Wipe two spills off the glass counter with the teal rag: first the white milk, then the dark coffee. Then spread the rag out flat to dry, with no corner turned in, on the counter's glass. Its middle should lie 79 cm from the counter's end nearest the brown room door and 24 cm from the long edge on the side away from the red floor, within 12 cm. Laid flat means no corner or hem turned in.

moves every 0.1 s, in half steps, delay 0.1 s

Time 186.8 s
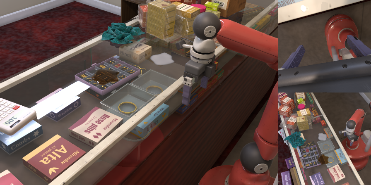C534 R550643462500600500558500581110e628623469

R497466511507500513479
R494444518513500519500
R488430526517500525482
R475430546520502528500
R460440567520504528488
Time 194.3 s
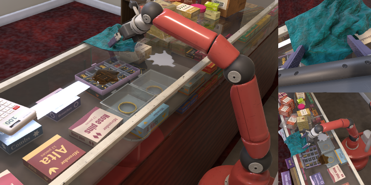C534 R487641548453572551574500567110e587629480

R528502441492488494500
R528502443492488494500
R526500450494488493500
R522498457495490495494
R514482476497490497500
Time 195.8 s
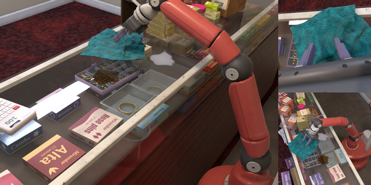C534 R484633539439575526539500592050e586630485

hold
hold
hold
hold
R494516502501498502500
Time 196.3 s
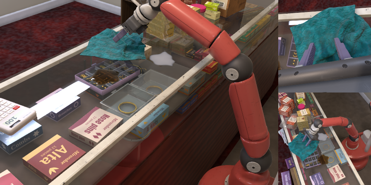C534 R484633539439575526539500592050e586630485

R486534504
R483544505501496502500
R488538503501498502500
R514522496498506499500
R542506487496516493500
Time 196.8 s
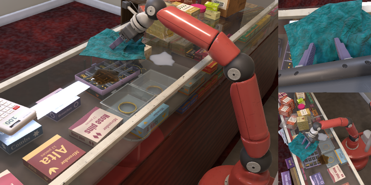C534 R481641540437574525538500593050e588629484

R571502477493524487500
R585502471492530486500
R594502471490532484500
R596502473490532484500
R598502478490528486500
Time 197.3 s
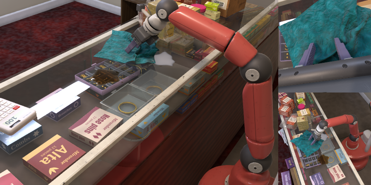C534 R500642533453582533558501581050e599625477

R600502480491524488500
R601500484489522489500
R601500482489520489500
R595500477
R588500464497504497500
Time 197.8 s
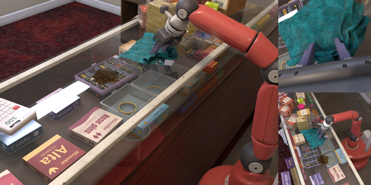C534 R525642528468588534574500568050e614623472

R561498442
R526498425
R479500429
R443500449
R423502491
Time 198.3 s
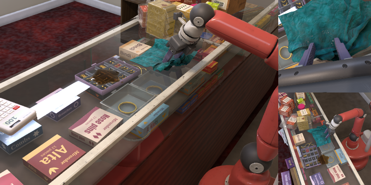C534 R532642513469589534574500567050e627623467

R428500532
R458500567
R496500580
R543500567
R572500539
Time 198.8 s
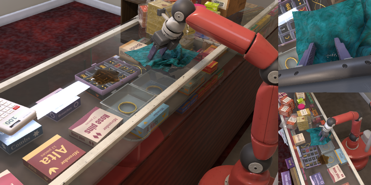C534 R521642524469589534574500567050e613623471

R585498494
R576498457
R545498428
R510500419
R466500433
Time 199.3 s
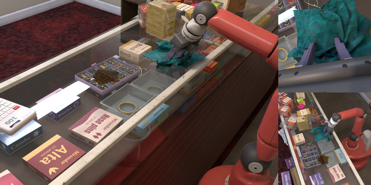C534 R537642516469589534574500567050e628623466

R433500460
R419500501
R425500536
R452500569
R485500583
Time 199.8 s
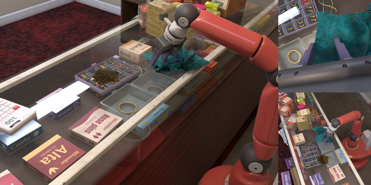C534 R520642514469589534574500567050e617623469

R530500575
R565500551
R586500512
R585498478
R568498445
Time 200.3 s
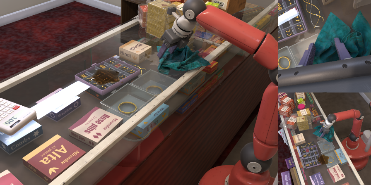C534 R532642526469589534574500567050e619623469

R543500427
R502500421
R465498429
R432500460
R416500495
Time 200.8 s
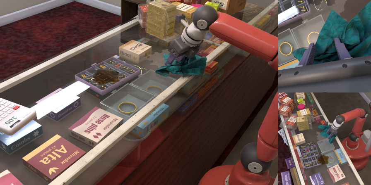C534 R534642508469589534574500567050e630623464

R420502536
R438500562
R473500579
R510500584
R552498563
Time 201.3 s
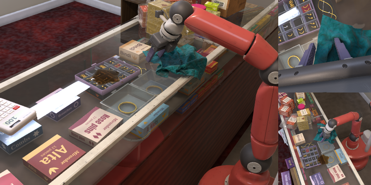C534 R519642520470589534574500567050e612623471

R578498535
R588498495
R582500464
R557498433e571506473
R527498421
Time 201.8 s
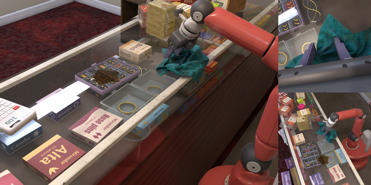C534 R537642522469589534574500567050e625623466

R483500426
R446500446
R422502486500500500500
R413500523501500502500
R414500550
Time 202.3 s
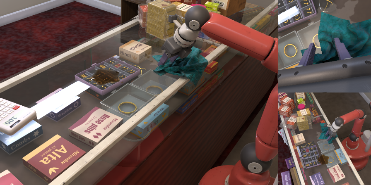C534 R527642509469589534574500567050e625623466

R416500559503500503500
R420500565508500508500
R420498567511500511500
R423498568514500513500
R427498567514500513500
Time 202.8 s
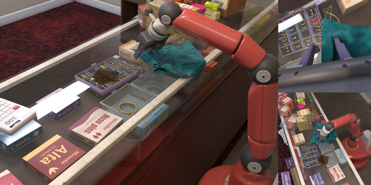C534 R505642525465585539574500567050e604624474

R442498555511500511500
R459500540508500508500
R481500522
R494500510
hold
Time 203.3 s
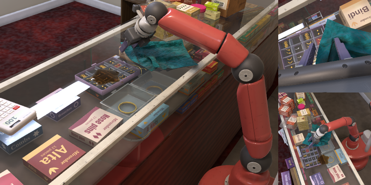C534 R493642535460579545574500567050e593627479

hold
hold
hold
hold
hold
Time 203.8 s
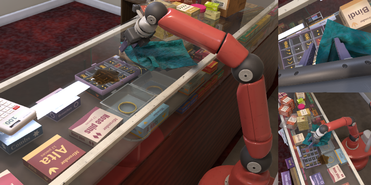C534 R493642535459579546574500567050e593627479

hold
R510480499
R522462496498500499500
R553454490493500496500
R583464486490500492500
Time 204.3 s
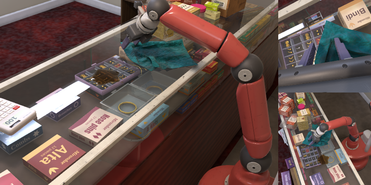C534 R496637535460580545574500567050e593627479

R607478482487500489500
R611494483487500489500
R593514486489500490500
R569532488492500492500
R537542492
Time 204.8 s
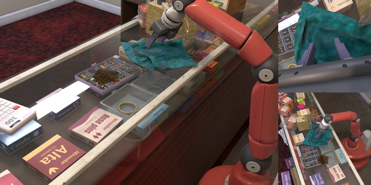C534 R520636530467587536574500567050e607623474

R522542496
R527526491498500499500
R543508482
R557504466
R563504450
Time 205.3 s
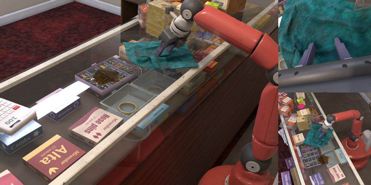C534 R529642527468588535574500567050e617623469

R546504432
R517502423
R475502430
R443504447
R424504485
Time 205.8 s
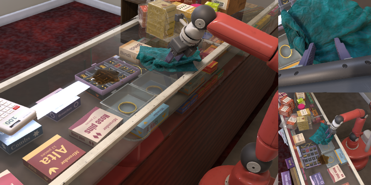C534 R533642510468588535574500567050e628623463

R422504519
R438504554
R464504574
R504504579
R539504570
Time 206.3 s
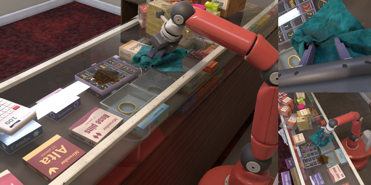C534 R518642519469589534574500567050e613623470

R568504538
R580504504
R574504466499500498500
R553502441
R515502424
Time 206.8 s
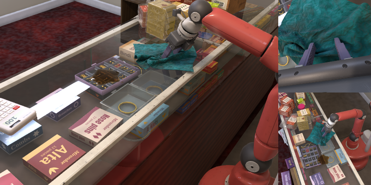C534 R535642521469589534574500567050e623623466

R481502427
R445502450
R425504481
R423504520
R435504550
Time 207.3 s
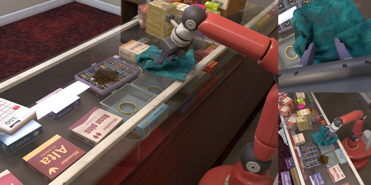C534 R525642509469589534574500567050e622623465

R466504575
R501504582
R541504568
R567504542
R582504503
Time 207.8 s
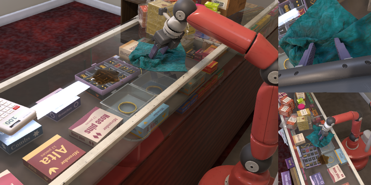C534 R523642525469589534574500567050e613623471

R577504471
R553502441
R521502424
R479502429
R446502446
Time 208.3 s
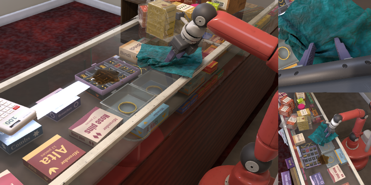C534 R535642513469589534574500567050e627623462

R424504479
R417504507500494500500
R419502530501482504500
R421502539504470507500
R425504545506464507500
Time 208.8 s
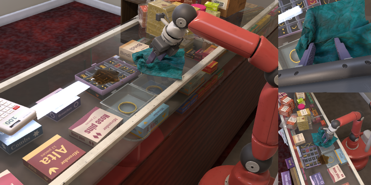C534 R516642512465588532569500573050e615623468

R426504549506462507500
R427504552505462511500
R430504556506462515500
R435504559506464515500
R439504560506466515500
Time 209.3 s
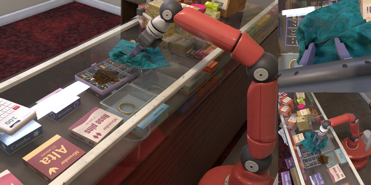C534 R498642524449583523541501591050e604624476

R448504553504470514500
R461504541503476510500
R479504522502486506500
R492504510
hold
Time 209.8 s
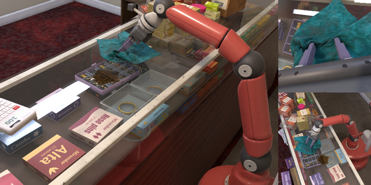C534 R488641533438578514522500597050e595627485

hold
hold
hold
R501504481499500498500
R501504458499500496500
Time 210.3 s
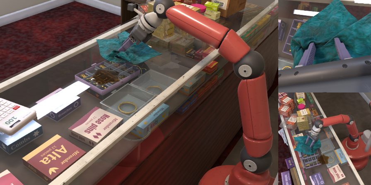C534 R488641533438577514522500597050e595627485

R502504429498498494500
R502504415498496494500
R502504406498496494500
R504504406
R504504404500500500500
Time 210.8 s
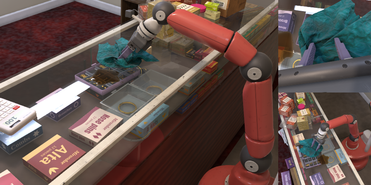C534 R488642514441580513521500598050e599625479

R503502402499500504500
R501502401500498508500
R493502403503498510500
R474502416
R448502437
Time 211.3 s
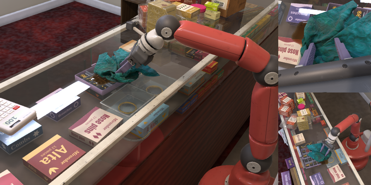C534 R487641490436576514521500598050e607623471

R423502467
R410502487498500501500
R404502488
R415504477
R465502455
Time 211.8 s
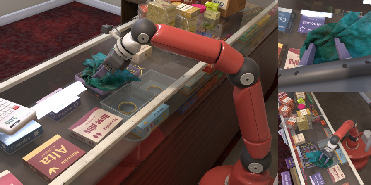C534 R467641482436576513521501598050e588628475

R523502440
R566502445
R578502473
R552502524
R515502571
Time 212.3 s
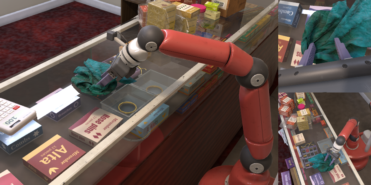C534 R475641472436575513520500598050e594626471

R486504595
R480504596
R501504582
R529504565
R559504520
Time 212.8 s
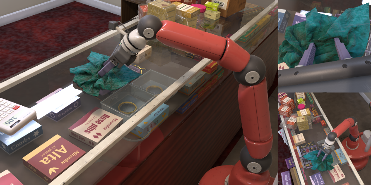C534 R475641493436576513520501598050e593626476

R568502476
R545502445
R506502438
R457502455
R424502479
